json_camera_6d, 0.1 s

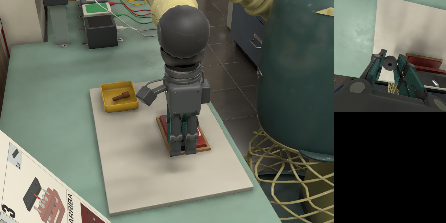R 28 56 802, 1 81 58, -13 -57 81, 30. Camera 623, 0 -81 -58
{"arm": {"position": [0.028, 0.056, 0.802], "rotation": [-0.992, 0.079, -0.101, -0.128, -0.574, 0.808], "gripper": 0.030}}

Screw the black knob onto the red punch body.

{"arm": {"position": [0.028, 0.022, 0.795], "rotation": [-0.958, 0.172, -0.231, -0.288, -0.556, 0.780], "gripper": 0.000}}
